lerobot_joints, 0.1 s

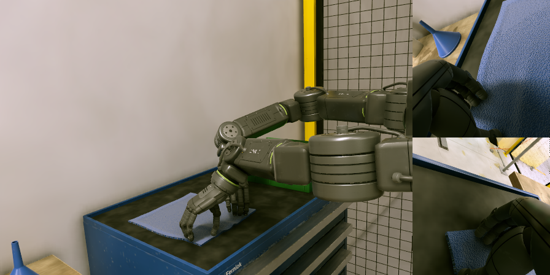R joints 93 71 -106 95 129 -66 -82, 453 -305 14, 0 2 -100, -5 100 2, 41, tips 13 12 104, 18 65 105, 3 65 105, -10 66 102, -23 68 92. L joints 86 -16 -99 59 52 -75 86, 560 -182 14, 2 0 -100, -100 -5 -2, 38, tips 12 -15 104, 17 -66 105, 3 -66 105, -10 -66 102, -23 -68 92. Torso joints 757. Camera 565 555 371, -4 -98 -19, -100 5 -6
{"right_j1.pos": 93.4, "right_j2.pos": 70.8, "right_j3.pos": -106.4, "right_j4.pos": 94.9, "right_j5.pos": 128.5, "right_j6.pos": -66.4, "right_j7.pos": -81.5, "right_grip.pos": 50, "right_thumb_x.pos": 13.4, "right_thumb_y.pos": 11.8, "right_thumb_z.pos": 104.2, "right_index_x.pos": 17.8, "right_index_y.pos": 65.1, "right_index_z.pos": 105.2, "right_middle_x.pos": 3.3, "right_middle_y.pos": 64.8, "right_middle_z.pos": 104.7, "right_ring_x.pos": -10.4, "right_ring_y.pos": 66.2, "right_ring_z.pos": 102.4, "right_little_x.pos": -23.2, "right_little_y.pos": 67.7, "right_little_z.pos": 91.6, "left_j1.pos": 86.2, "left_j2.pos": -16.1, "left_j3.pos": -99.2, "left_j4.pos": 58.7, "left_j5.pos": 52.4, "left_j6.pos": -75.5, "left_j7.pos": 86.0, "left_grip.pos": 47, "left_thumb_x.pos": 11.6, "left_thumb_y.pos": -15.2, "left_thumb_z.pos": 104.1, "left_index_x.pos": 17.5, "left_index_y.pos": -65.8, "left_index_z.pos": 105.4, "left_middle_x.pos": 3.4, "left_middle_y.pos": -65.6, "left_middle_z.pos": 105.1, "left_ring_x.pos": -10.4, "left_ring_y.pos": -66.3, "left_ring_z.pos": 102.2, "left_little_x.pos": -23.3, "left_little_y.pos": -67.7, "left_little_z.pos": 91.6, "t1.pos": 756.6}

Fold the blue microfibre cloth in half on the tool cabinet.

{"right_j1.pos": 92.9, "right_j2.pos": 70.3, "right_j3.pos": -106.4, "right_j4.pos": 94.1, "right_j5.pos": 128.9, "right_j6.pos": -66.3, "right_j7.pos": -82.1, "right_grip.pos": 40, "right_thumb_x.pos": 12.4, "right_thumb_y.pos": 17.8, "right_thumb_z.pos": 104.2, "right_index_x.pos": 17.8, "right_index_y.pos": 60.1, "right_index_z.pos": 105.2, "right_middle_x.pos": 3.3, "right_middle_y.pos": 60.8, "right_middle_z.pos": 104.7, "right_ring_x.pos": -10.4, "right_ring_y.pos": 61.2, "right_ring_z.pos": 102.4, "right_little_x.pos": -23.2, "right_little_y.pos": 62.7, "right_little_z.pos": 91.6, "left_j1.pos": 85.8, "left_j2.pos": -16.7, "left_j3.pos": -99.3, "left_j4.pos": 58.0, "left_j5.pos": 52.4, "left_j6.pos": -75.2, "left_j7.pos": 85.9, "left_grip.pos": 38, "left_thumb_x.pos": 12.6, "left_thumb_y.pos": -19.2, "left_thumb_z.pos": 104.1, "left_index_x.pos": 17.5, "left_index_y.pos": -60.8, "left_index_z.pos": 105.4, "left_middle_x.pos": 3.4, "left_middle_y.pos": -60.6, "left_middle_z.pos": 105.1, "left_ring_x.pos": -10.4, "left_ring_y.pos": -61.3, "left_ring_z.pos": 102.2, "left_little_x.pos": -23.3, "left_little_y.pos": -61.7, "left_little_z.pos": 91.6, "t1.pos": 755.8}
